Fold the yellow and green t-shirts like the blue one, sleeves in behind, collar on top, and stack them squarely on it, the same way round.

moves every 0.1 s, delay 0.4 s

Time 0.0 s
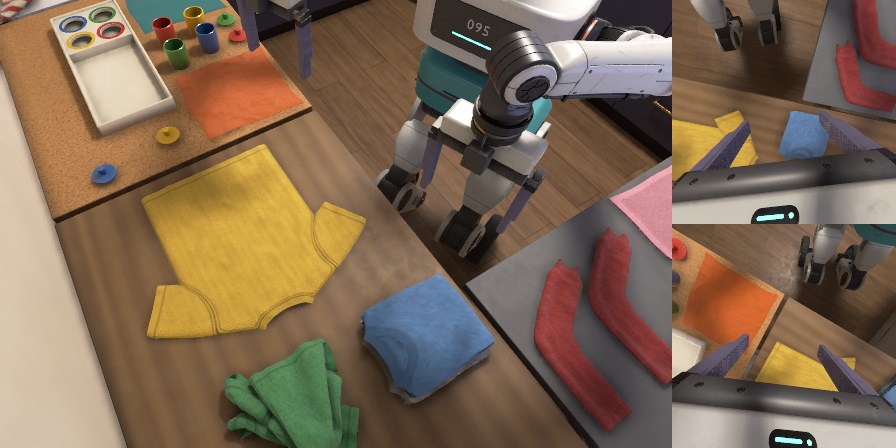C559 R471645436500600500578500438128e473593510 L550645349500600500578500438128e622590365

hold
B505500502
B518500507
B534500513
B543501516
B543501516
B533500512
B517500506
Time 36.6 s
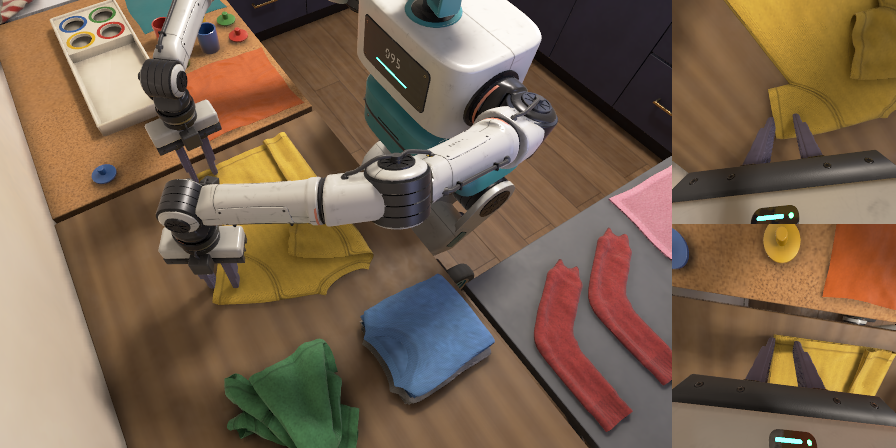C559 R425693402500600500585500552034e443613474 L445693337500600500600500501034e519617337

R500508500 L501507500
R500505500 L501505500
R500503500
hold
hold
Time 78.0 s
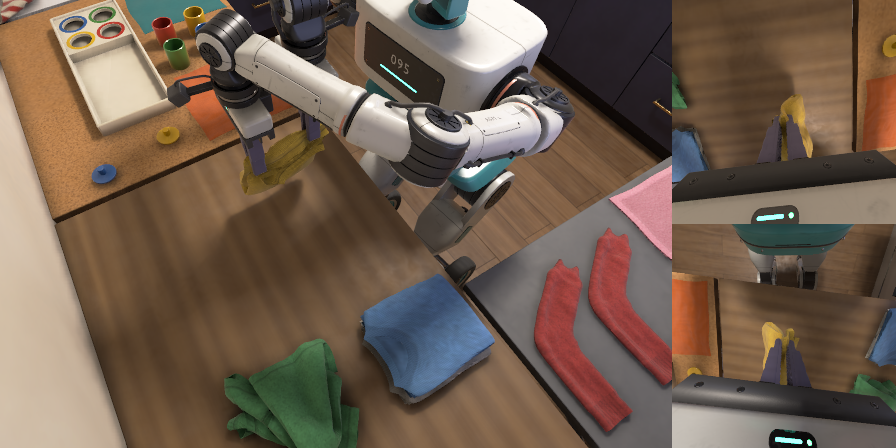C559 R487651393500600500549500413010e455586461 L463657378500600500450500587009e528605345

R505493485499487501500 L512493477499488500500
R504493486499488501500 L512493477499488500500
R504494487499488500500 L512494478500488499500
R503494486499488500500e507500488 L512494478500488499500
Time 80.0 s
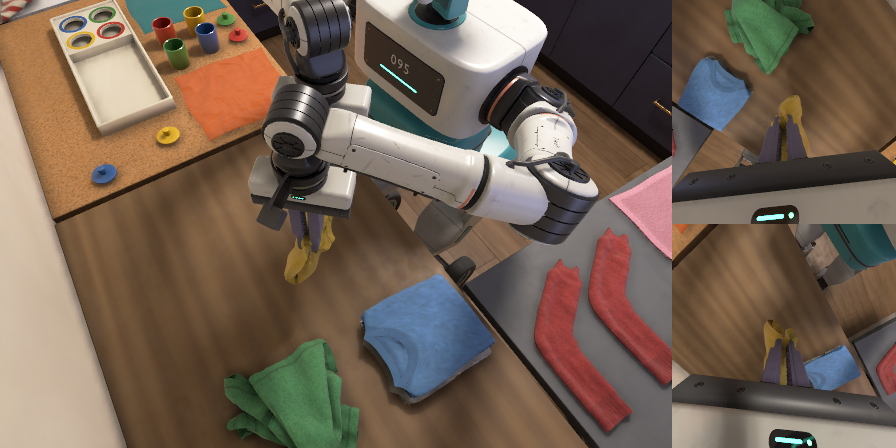C559 R494643361499600495599500483009e468593433 L489649333500600500402500517009e561603322

R501500493499495500500 L505500493500495500500
L502500497
R500500499
L500500500
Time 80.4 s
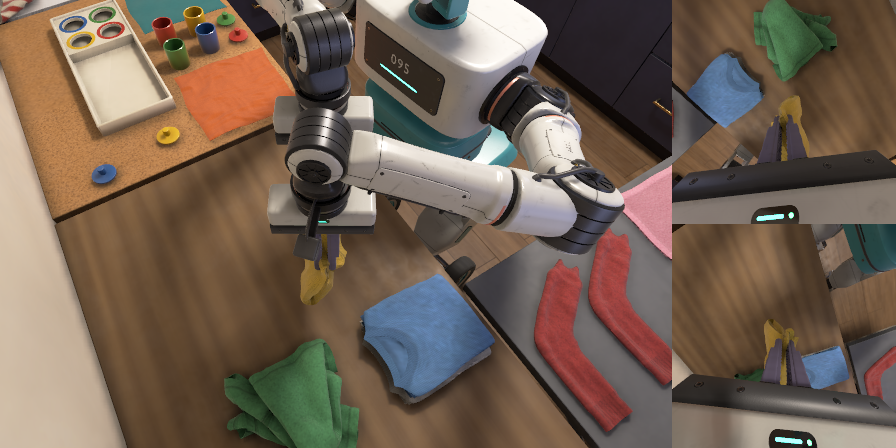C559 R495643354500600493600500501009e472595428 L495650325500600500400500500009e567603320

hold
hold
B500500503
B500500512
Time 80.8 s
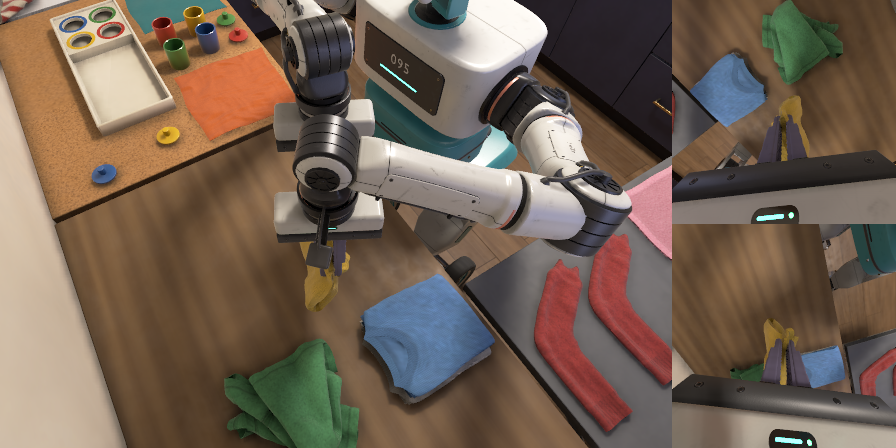C559 R495643352501600492600500505009e473595426 L497649323500600500400500495009e568604319

B500500526
L501500499500499500500 B500500541
R501500499501499501500 B500500553
B500500562
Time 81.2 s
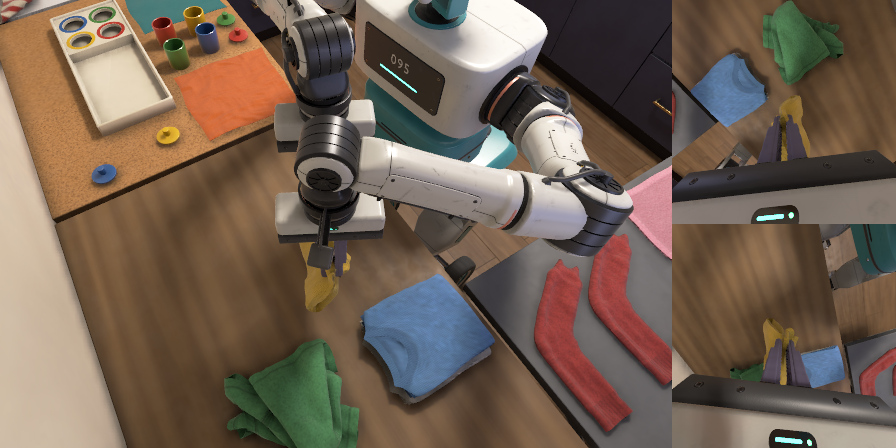C559 R496643351501600492600500505009e474595426 L497649323500600500400500495009e569604319

L501500500 B500500568
R500499500 L501500500 B500500571
B500500570
B500500566
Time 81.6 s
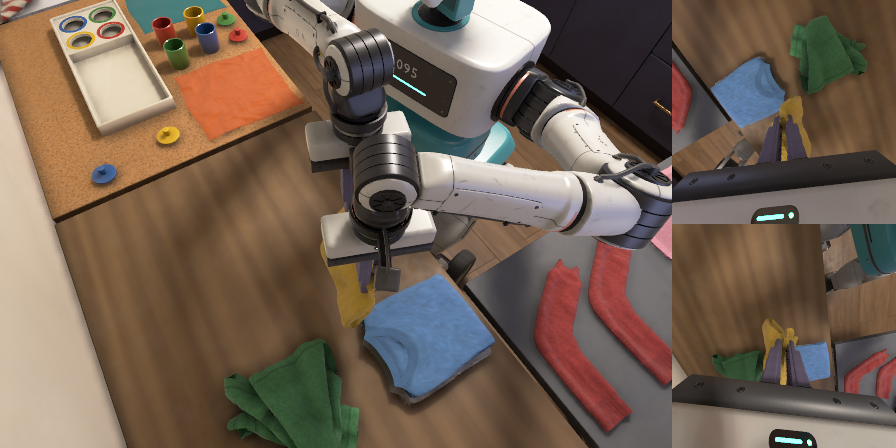C559 R509643344501600493598500519009e477596416 L514649315500600500402500481009e583604321

B500500559
B500500549
B500500537
R499500500500500499500 L499500500 B500500522
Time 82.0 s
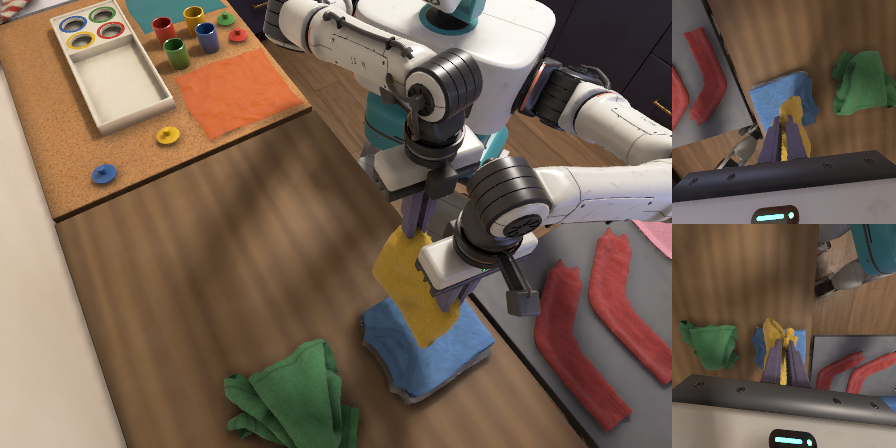C559 R531643336502600494592500540009e485595399 L543650309500600500408500460009e608604330

B500500508
L498500500
R499500500
hold
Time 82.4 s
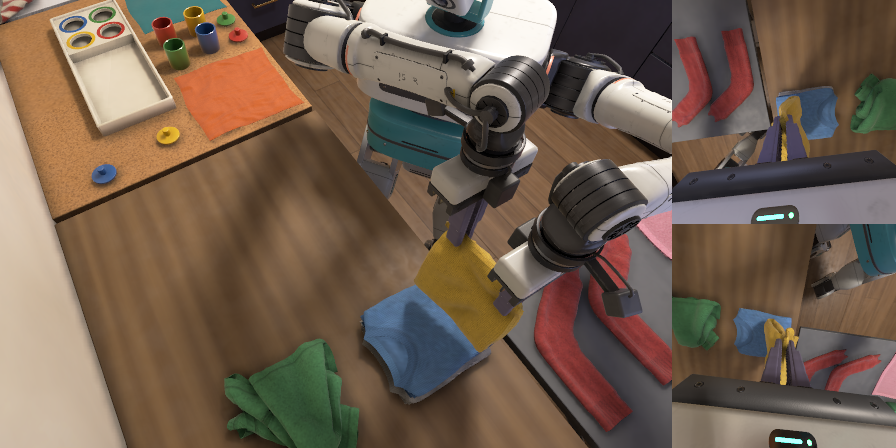C559 R546643333503600494585501552009e492595389 L561649308500600500415500448009e625604339

hold
hold
hold
hold
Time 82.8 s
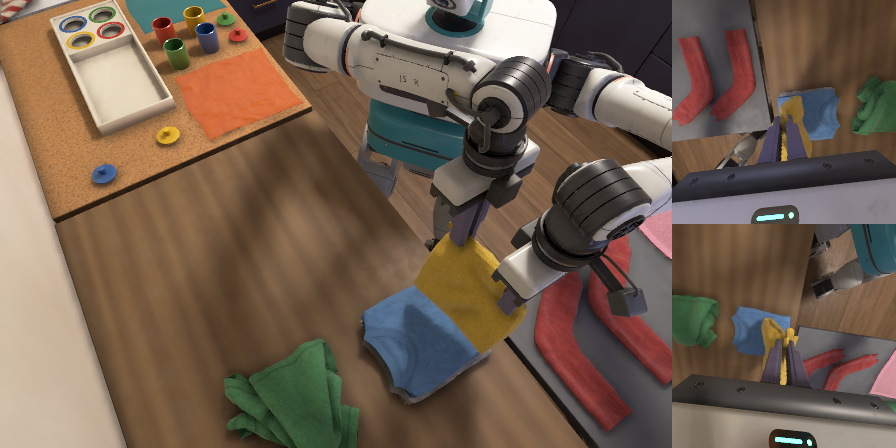C559 R546643333504600494585500552009e492596388 L562649308500600500415500447009e626604340

hold
hold
hold
hold
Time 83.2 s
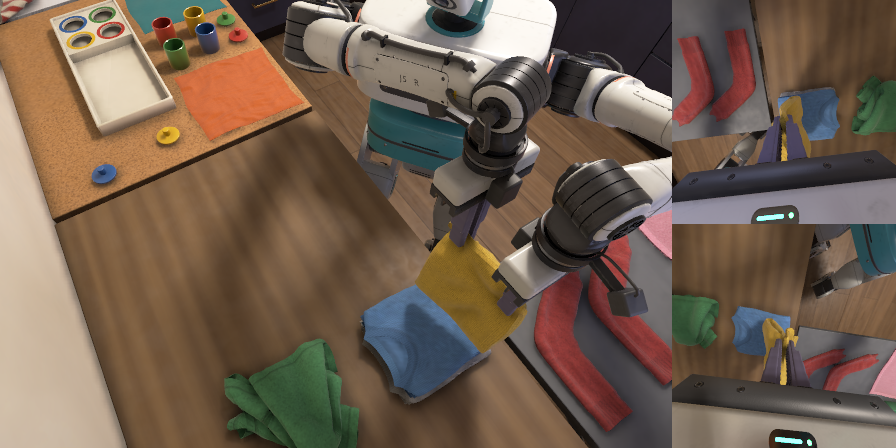C559 R546643333504600494585500553009e492596388 L562650308500600500415500447009e626604340

hold
hold
hold
hold
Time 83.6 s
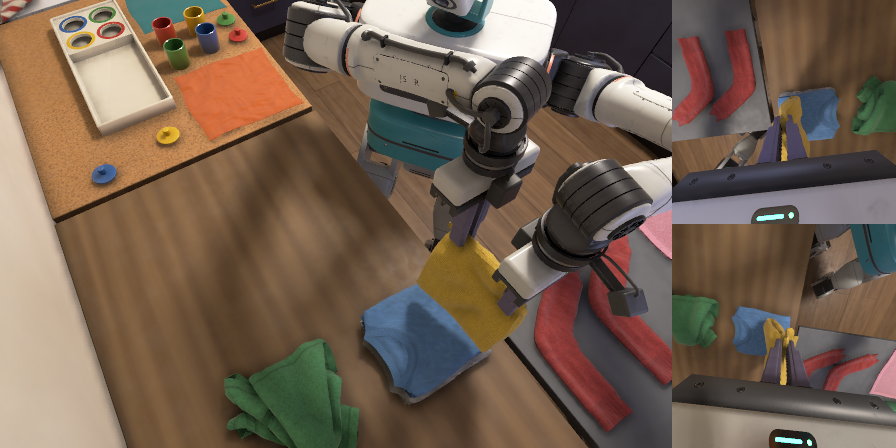C559 R546643333504600494585500553009e492596388 L562649308500600500415500447009e626604340

hold
hold
hold
hold
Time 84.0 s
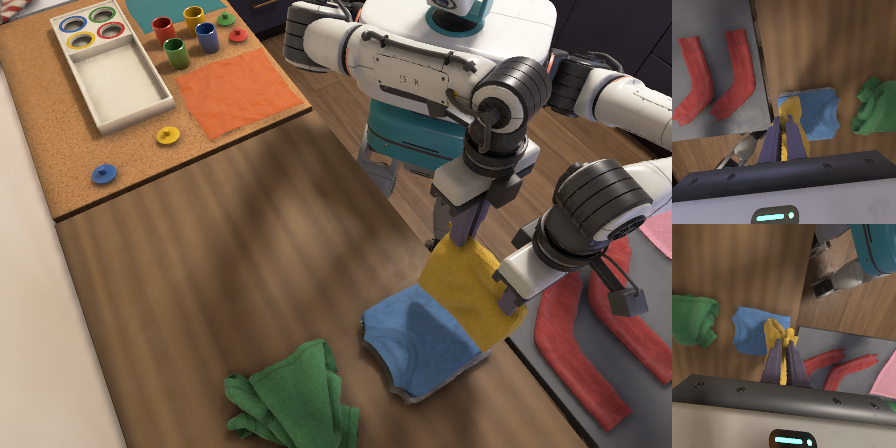C559 R546643333504600494585500553009e492596388 L562649308500600500415500447009e626604340

hold
hold
hold
hold
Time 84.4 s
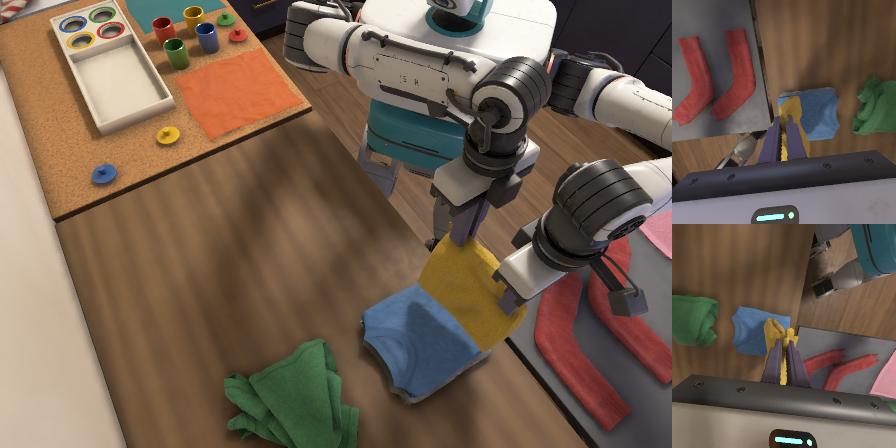C559 R546643333504600494585500553009e492596388 L562649308500600500415500447009e626604340

hold
hold
hold
hold
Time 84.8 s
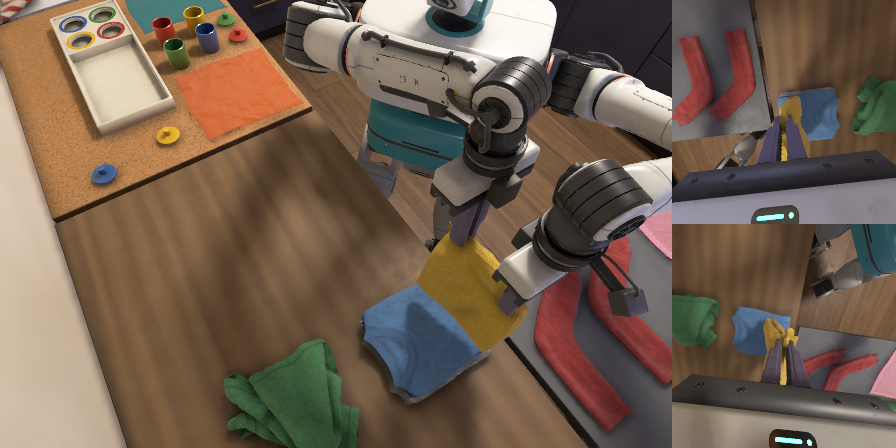C559 R546643333504600494585500553009e492596388 L562649308500600500415500447009e626604340

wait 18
R501502501501500499500 L501502501501500498500
R502505502502500497500 L502505502502500497500e495496501
R504508503504499495500 L503508503503500495500e493495501
R505510504505499493500 L505509504504500493500e490495500
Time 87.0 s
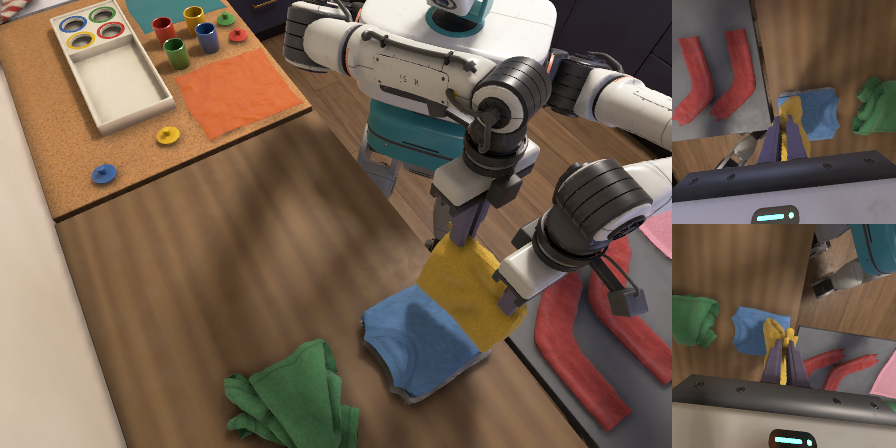C559 R546643333504600494585500553009e492596388 L562649308500600500415500447009e626604340

R506511505505500492500 L506511504505500492500e488496499
R505512505505500492500 L505511504505500492500e488498499
R505512504505499493500 L505511504505500492500e488499499
R506511504505499493500 L505511504504500493500e488498499
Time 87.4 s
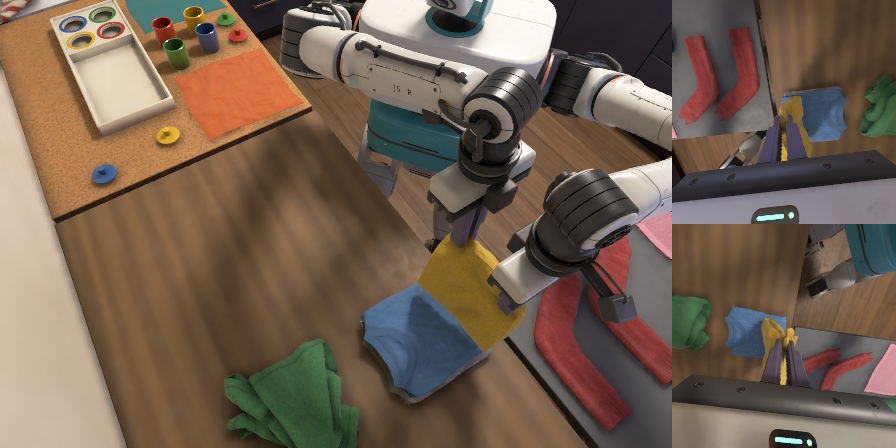C559 R548646334509600498585493553009e491598387 L563652309506600503415507448009e624602340

R504508503504500495500 L504508503503500495500e492497500
R502504502502500497500 L502504502502500497500e494497501
R501502501501500498500
L501500500
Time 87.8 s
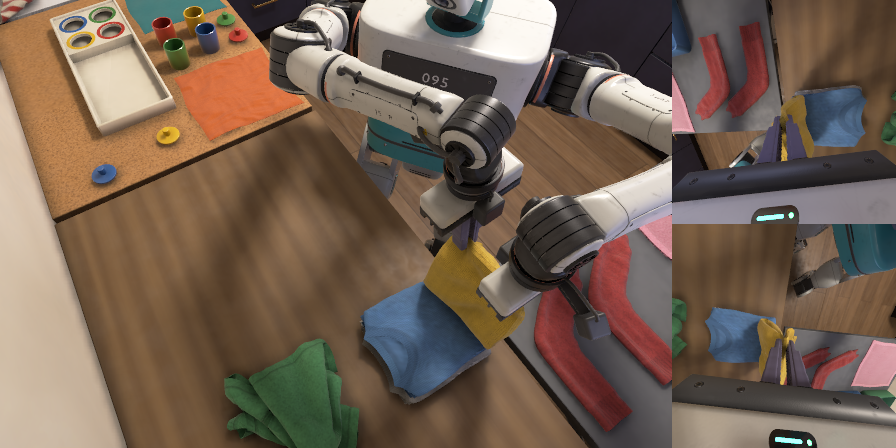C559 R550651336520598506583479552009e486602385 L565657311518598511417521449009e619601339

hold
hold
hold
R503500502 L502500501
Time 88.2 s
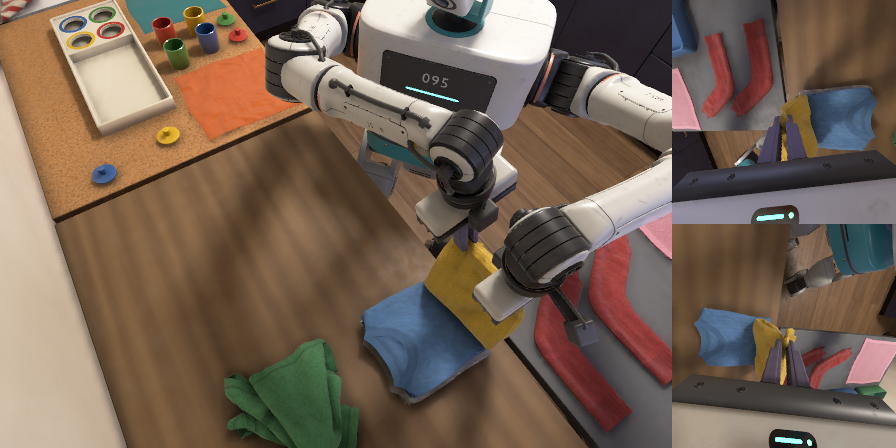C559 R551653336525596509582474551009e484605384 L566659312522597513417525450009e616600340

R507499505 L504500503500500499500e502494503
R512498508 L507499505e504491505
R514498509501499499500 L508498506501500499500e506493505
R515499509502500498500 L509499506502499498500
R512500507502500497500 L508500505502499497500
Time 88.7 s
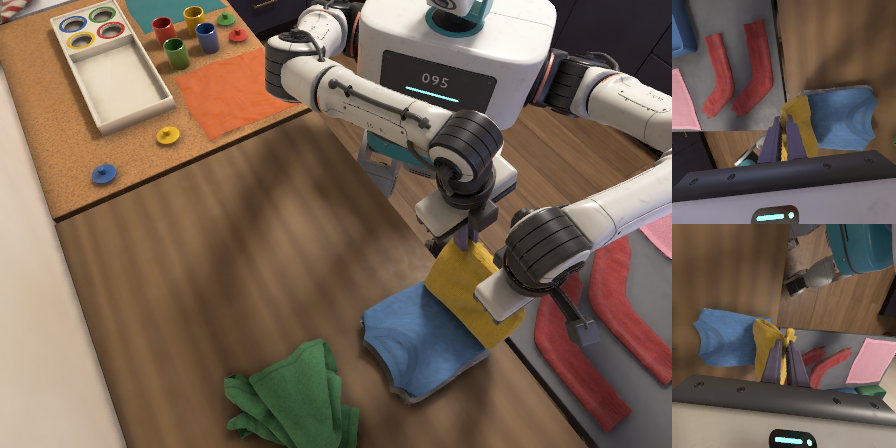C559 R551653337525596509582474551009e484605384 L566659312522597513417525450009e617600340

R502503502502500496500 L502503501502500497500
R492506496502500496500 L495506497502500497500
R486507492 L490507495501500497500
R485507491501500498500 L490506494501500498500
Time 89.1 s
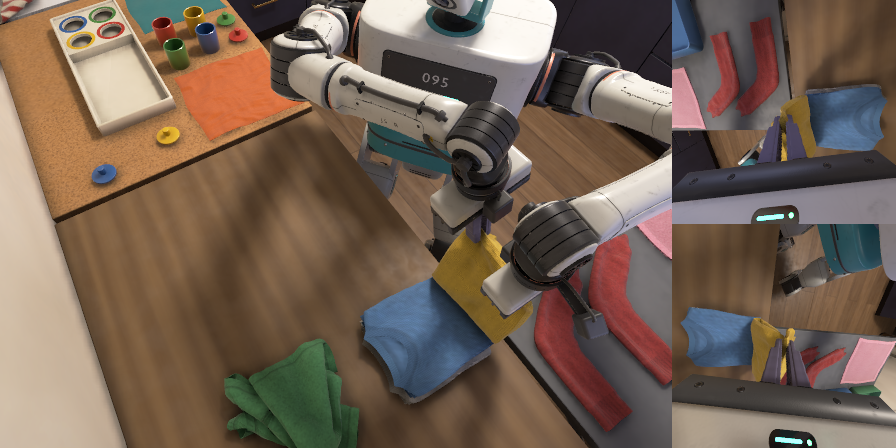C559 R557652340526596510582473551009e486605383 L570658314523596515418528450009e619598341

R485506491 L490505494
R485506490 L489505493
R485505491501499499500 L489504493500500499500
R485505491 L489503494
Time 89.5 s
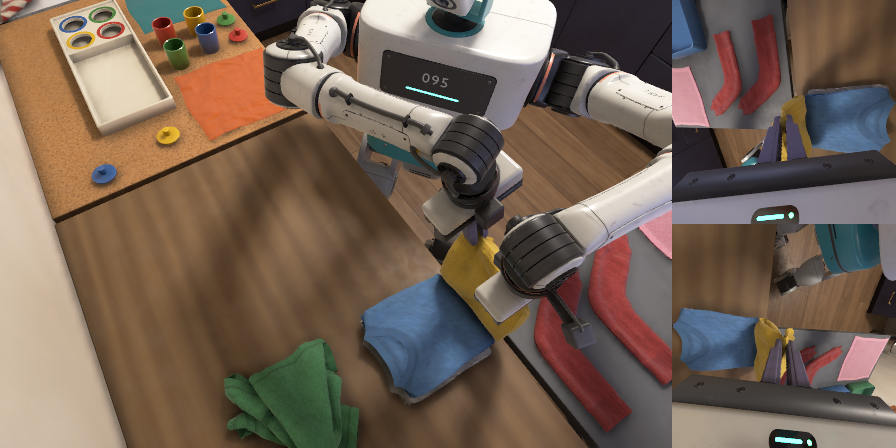C559 R555654339531594513580467550009e483608383 L568660314528595517419533450009e615599340

R485505491500500499500 L489504494
R486506492 L489504493
R486506491501500499500e496503501 L489505493
R486507491 L489506493
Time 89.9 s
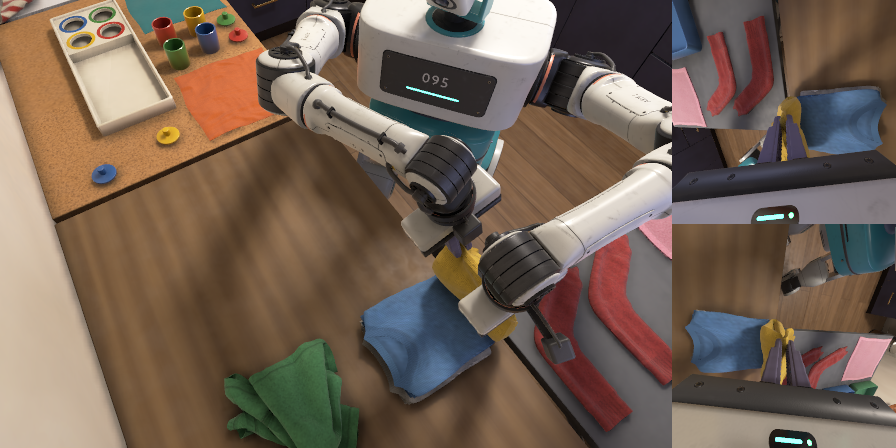C559 R549657335532594514579465550009e480611382 L564662311529594518420534451009e608601339

R487508492 L489506493
R487509492500500499500 L489506493
R486509492 L489506494
R486509492 L490507494
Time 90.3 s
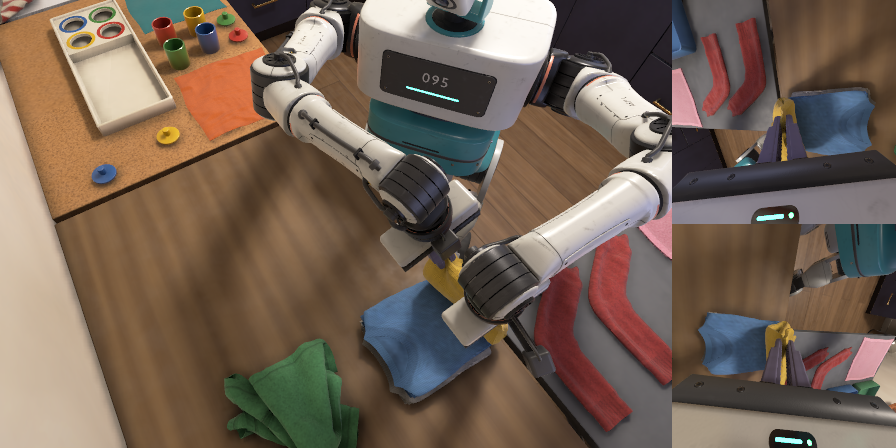C559 R542660331533593515579464550009e478613382 L559664308529594518420534451009e601603338

R487510492501500499500 L490508494
R488511492 L490508494
R489511493 L490508494
R489511493 L491508494
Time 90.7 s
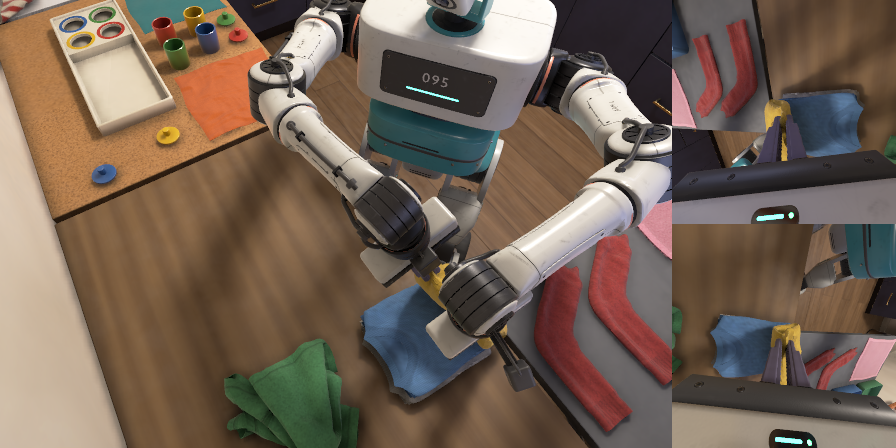C559 R536663328535593515578462550009e476616382 L554667305529594518420534451009e595606338

R489513493500500499500 L491509494
R489514493 L491511494
R489514494 L492511495499500501500
R491514495 L493511495
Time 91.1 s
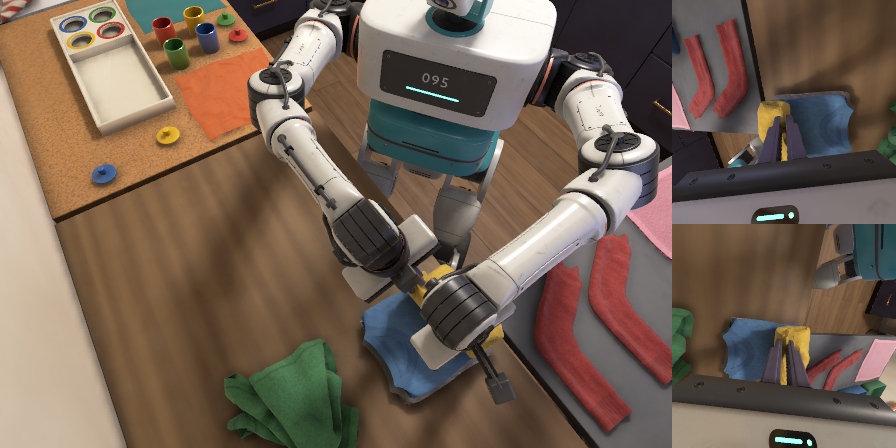C559 R531668324536592516578461549009e476619381 L550671302529594518420534451009e588610338

R493512495 L493510496
R494511496501500500500 L494509497
R495509497 L496506498
R497505498500500499500 L498504498499500501500
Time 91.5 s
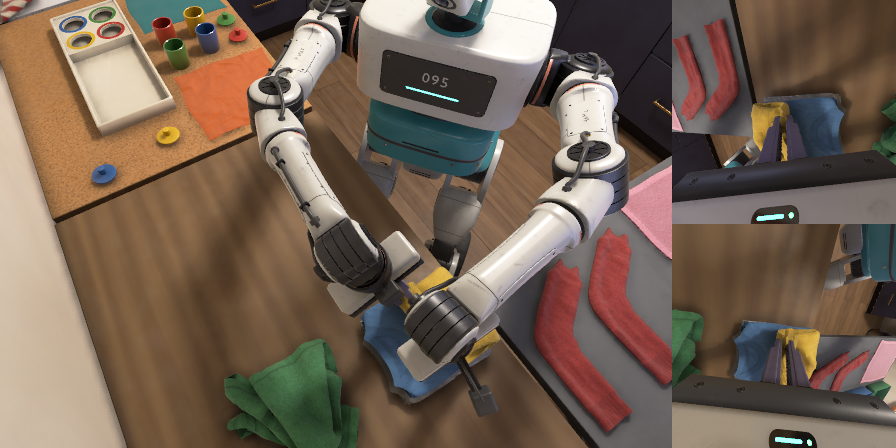C559 R526674321537592516578460549009e475623380 L546675300529594518420534451009e582614338

R499502499
hold
hold
hold
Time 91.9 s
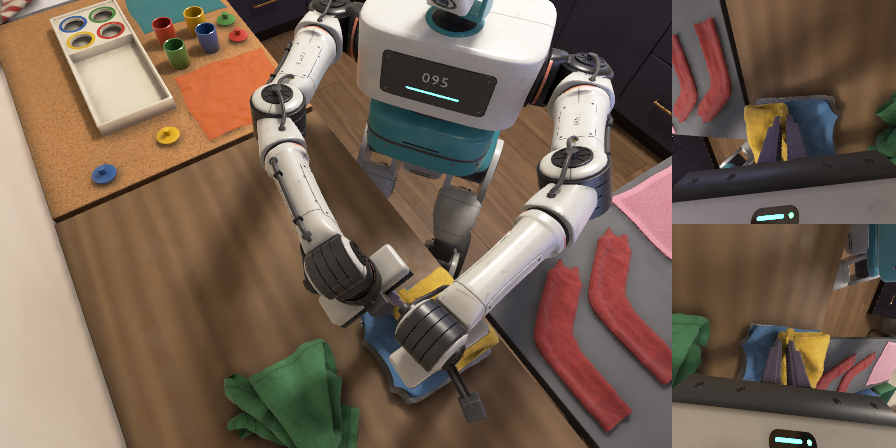C559 R523679320537591517578460549009e476626379 L543679298528594517420533450009e579617339

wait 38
R499502500500500500519 L499502499501500500519
R498503499 L498503499
R497502499500500501500 L497503498499500501500
R497501499499500502500 L497501498
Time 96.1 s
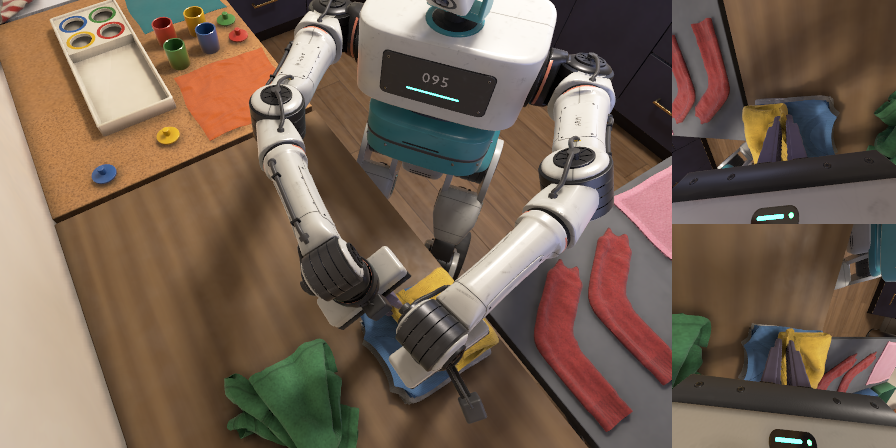C559 R523679319537591517577459549009e476626379 L543679298527595517419532450009e579617338

R497500498499500502500 L497499498499500502500
R496500497499500502500 L496500498499500502500
R497500498499500503500 L496500498498500502500
R498500499498500504500 L496500498498500503500
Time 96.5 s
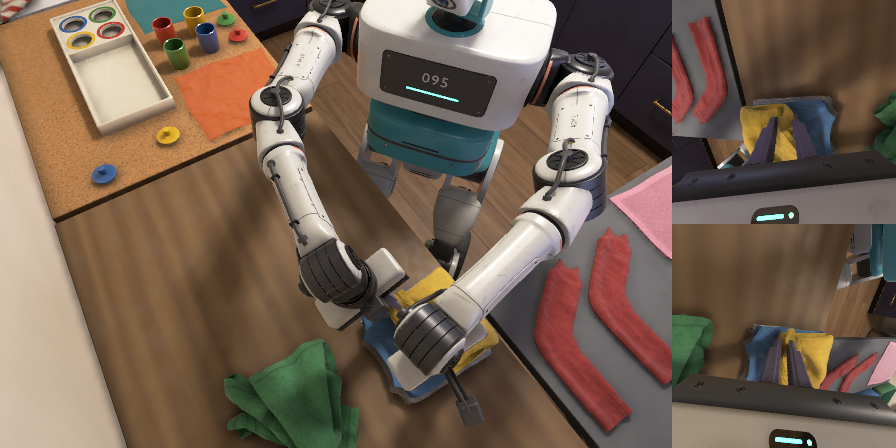C559 R522680319537591517578460549021e476627379 L542680298527595517419532450028e578618339

R497500498497500505500e500491500 L495500497497500504500
R494501496497500507500 L494501495497500505500
R494501496496500508500 L492501495497500506500
R493501496496500508500 L491501495496500506500
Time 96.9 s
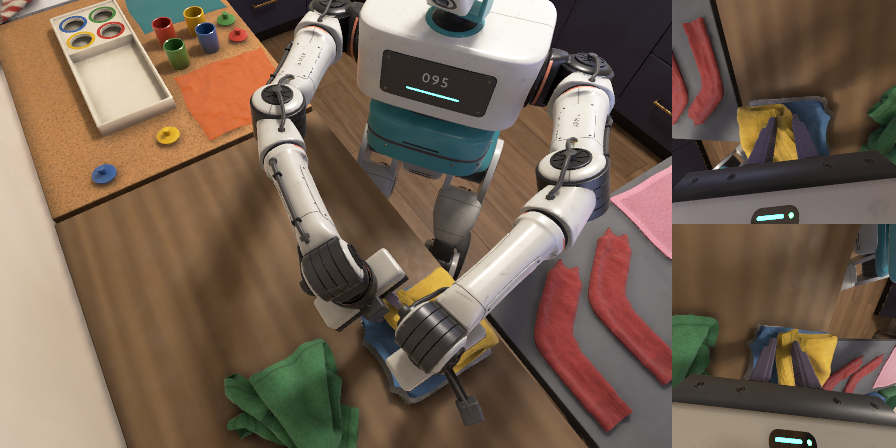C559 R520680318534593515579463549028e476626379 L541680297524596515418529450028e579617338

R492501495496500507500 L490501494496500506500
R492501494496500507500 L490501494497500506500
R490501494495500507500 L489501493497500506500
R490501495495500507500 L489501493497500506500
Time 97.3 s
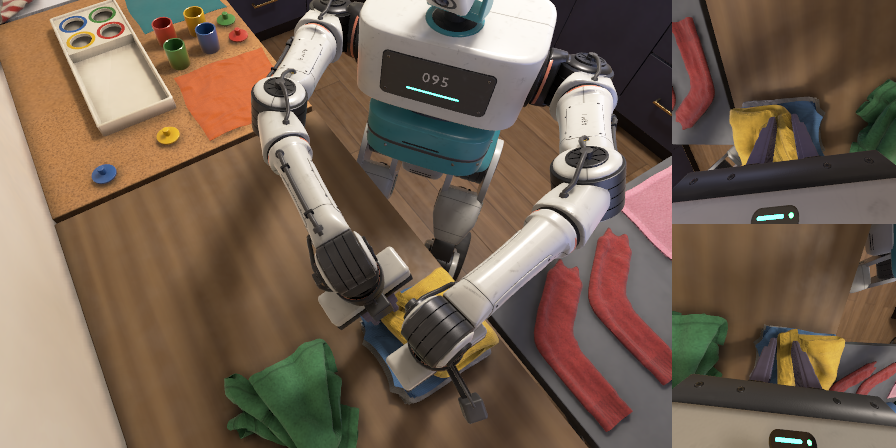C559 R519680317524596510582474551028e476622380 L538680295517598511417521449028e583615337

R492500496497500505500 L491501495498500504500
R496500497499500503500 L495501497498500502500
R498501498499500502500 L498500498499500501500
hold
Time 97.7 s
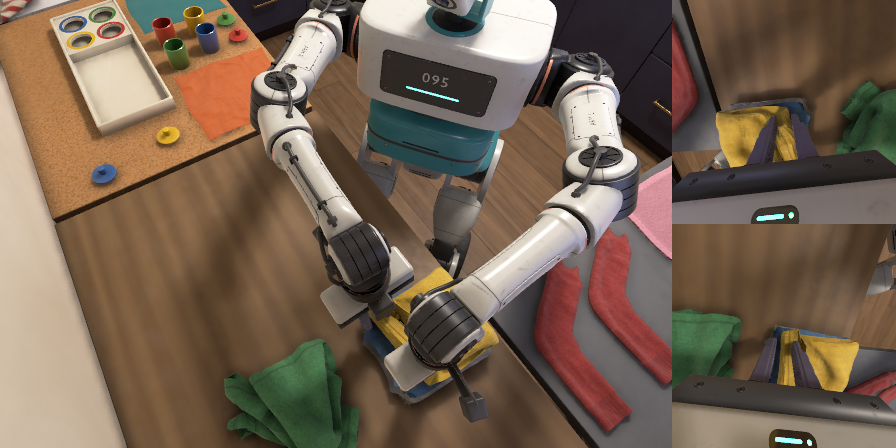C559 R515681315513599504584487552028e476620381 L534681292509599505415510448028e586615337

hold
L500501501
hold
L500500500
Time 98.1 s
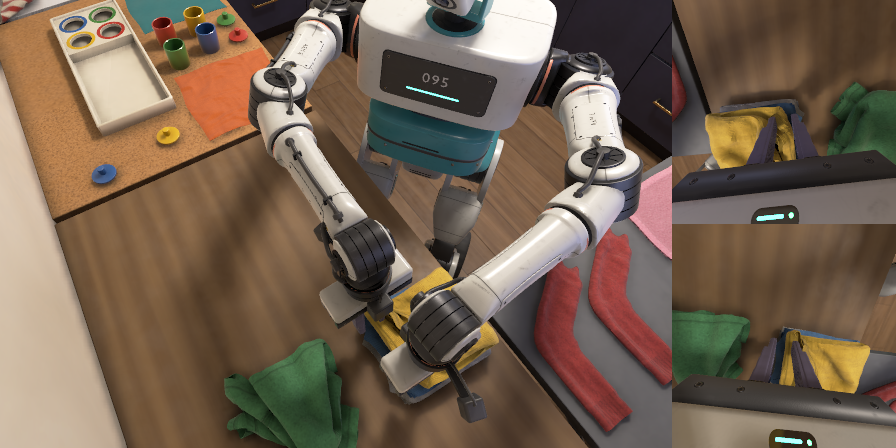C559 R512681313508600501585493552028e476619381 L531681291505600503415505448028e586615337

hold
hold
hold
hold
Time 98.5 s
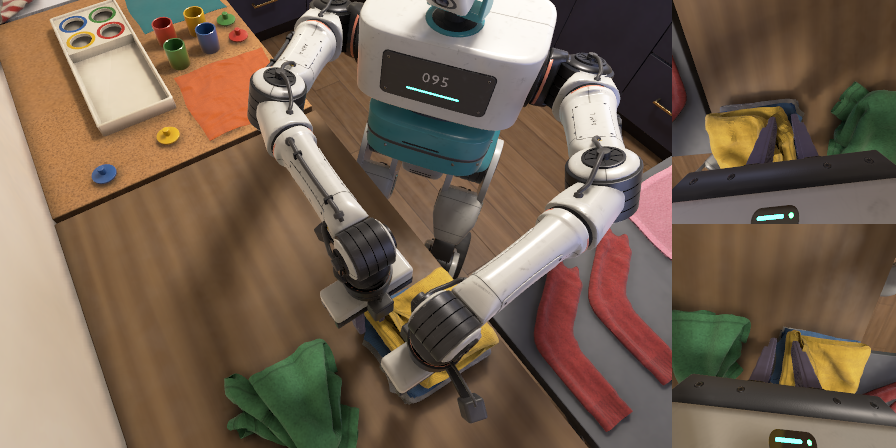C559 R512681313507600500585493552028e476619381 L531681291505600503415505448028e586615337

R498501499500500501500 L497501498499500501500
R496501498499500502500 L494502496498500503500
R493502496498500504500 L491503495498500504500
R491503494497500505500 L488503493497500505500
R491504494497500505500 L487504492497500505500
R490504494497500505500 L487504491497500505500
R490504494497500504500 L487503491497500504500
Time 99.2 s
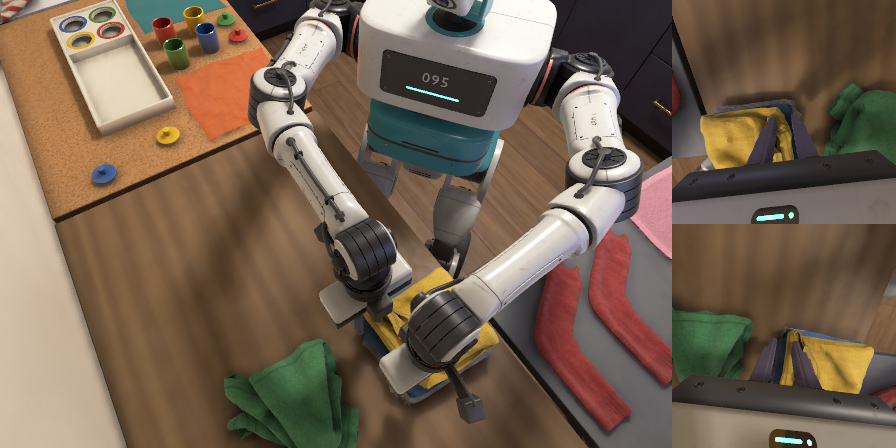C559 R511681312505600499585496552028e476619381 L530682290502600501415502448028e586615336

R490503494497500504500 L487503492497500504500
R490502494497500505500 L486502492497500505500
R490500493497500505500 L486501492497500506500
R489498493496500505500 L487497492496500506500
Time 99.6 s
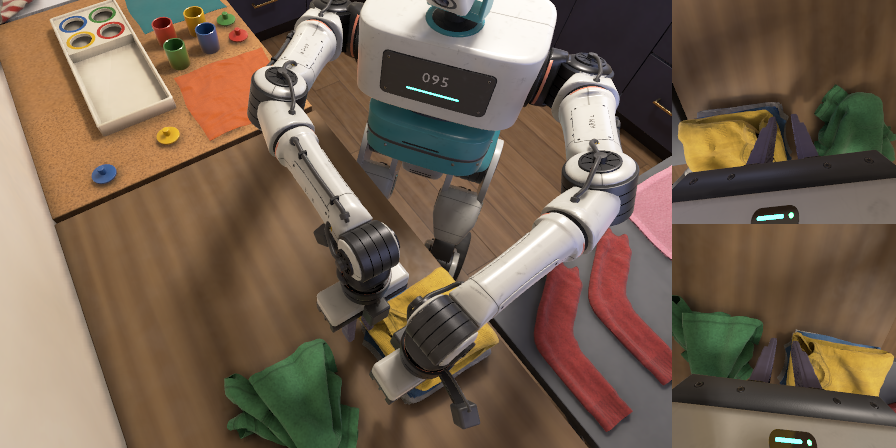C559 R507683310498600495585505552028e476619381 L524683286495600497415494448028e586616336

R489495494496500506500 L489494493496500506500
R493490496497500505500e504490501 L492490495497500505500
R497487498498500503500 L495488497498500503500
R498488499 L497487498
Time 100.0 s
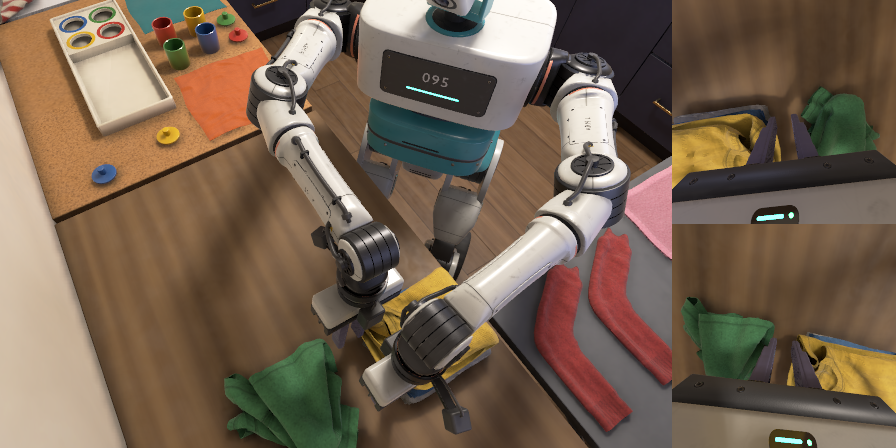C559 R502684307491599490584513552028e476618381 L518684283487599492416485448028e584618336

R499490499500500501500 L498489499500500501500
R500492499 L499493500
R500495500 L501496500
R500498501 L500498500
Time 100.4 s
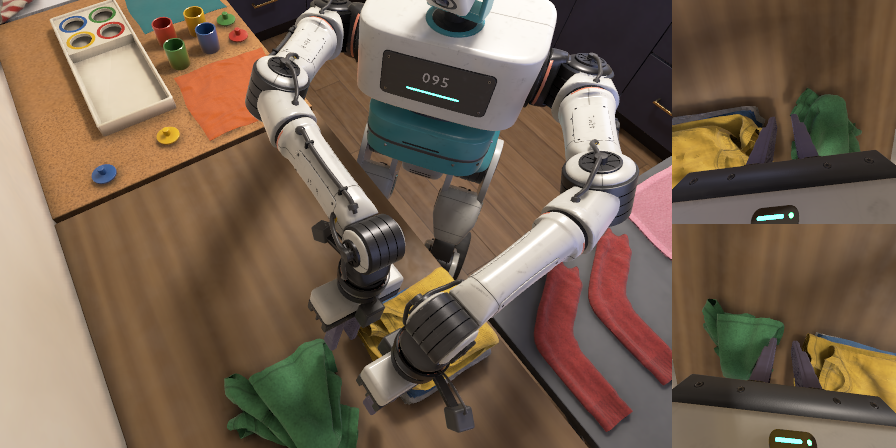C559 R500679305485598486583520551028e476615382 L515679281481598488417478449028e585617336

L500499500
hold
hold
R503494501500500499493 L503494502501500498494
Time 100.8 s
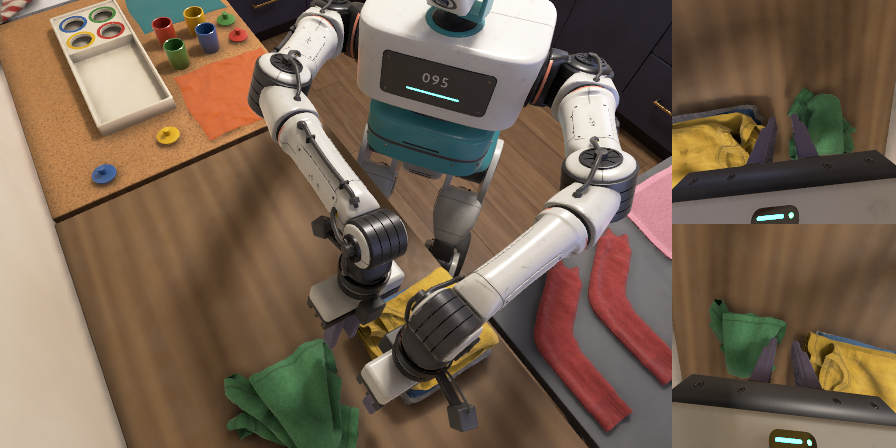C559 R499676305484598486583521551028e477614382 L515676281481597488417477449028e585615337

R508487504501500497482 L508487505502500497482
R515481510503500496500 L515481510503500495500
R523481514504500495479 L523481513504500493480
R529487517504500494500 L529487517504500493500
R532495520504500493495e501494502 L533495520504500493495e526484499
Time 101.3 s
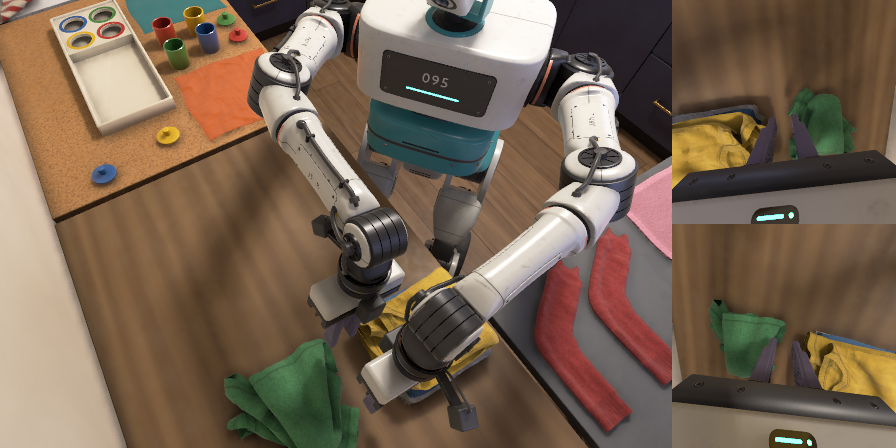C559 R500675305485598486583520551028e477613382 L515675281482598489417479449028e584615337

R533499521504500494500 L534499521504500493500
R533499521504500494500 L533499521504500494500
R534499520503500495500 L533499520503500496500
R533501520502500497500 L533501520502500497500
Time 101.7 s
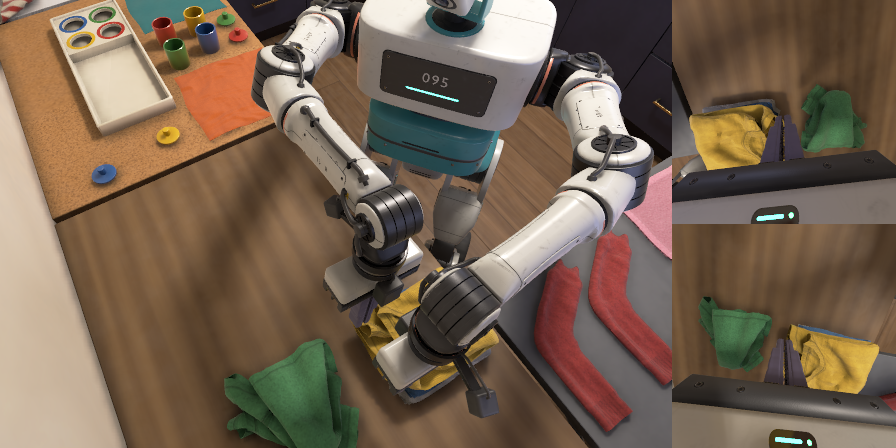C559 R509668311492599491585511552004e479610383 L524668287490599494415489448004e589609338

R532506519 L532506519
R529512517e506499499 L529512517
R524521513e505504497 L523520514501500500500
R518527509e503509496 L517527511
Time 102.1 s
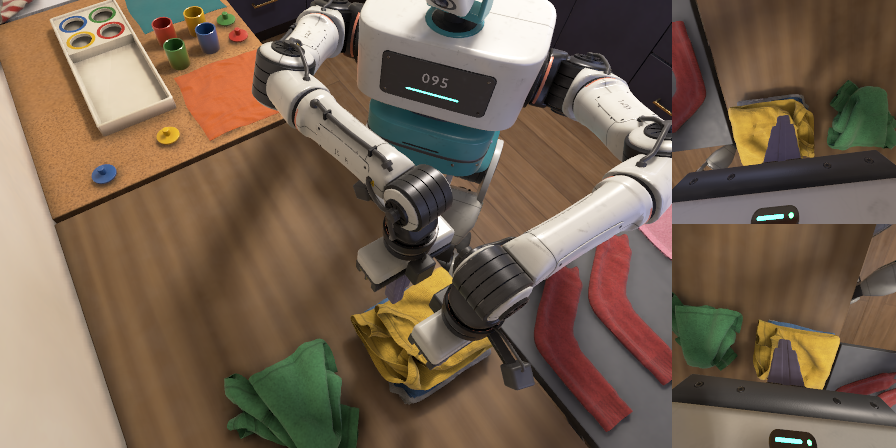C559 R524668320500600496585502552000e480609383 L539668296499600499415498448000e603604338

R510529505e500511496 L509530506
R504526502e498511497 L504526502
R501520500e498509498 L501519501
R500513499 L500513500
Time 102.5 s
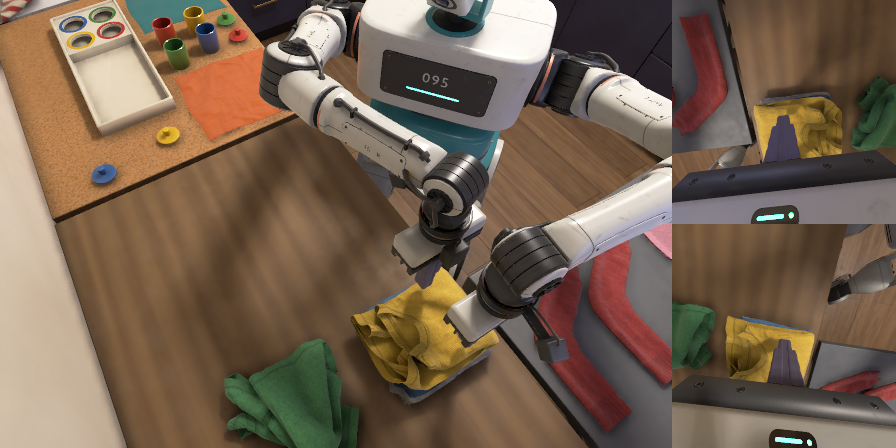C559 R537673328501600497585501552000e482609382 L552673303500600499415499448000e618603338

R500507500 L500508500
hold
hold
hold
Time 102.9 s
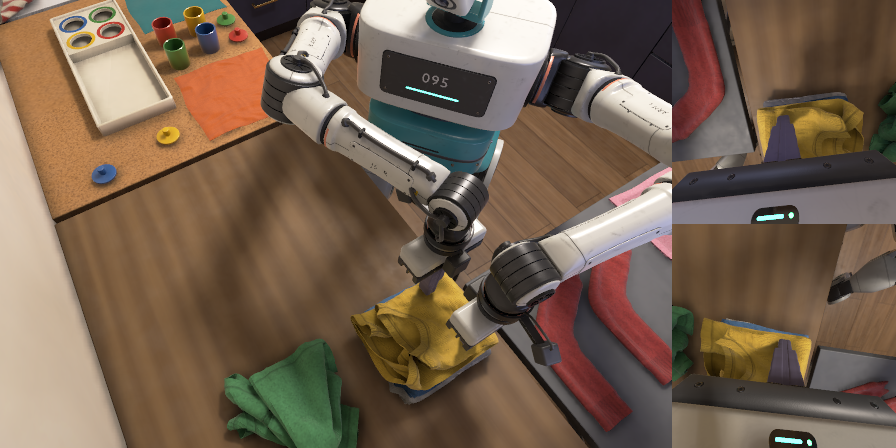C559 R539684329501600497585500552000e482614381 L554684305500600500415500448000e622607337

R500503499501500500511 L501504500501500500511
R499501499501500500523 L500502499501500500523
R497502498 L498502498
R495502497500500500534 L496502497500500499534
R493502495 L495503496
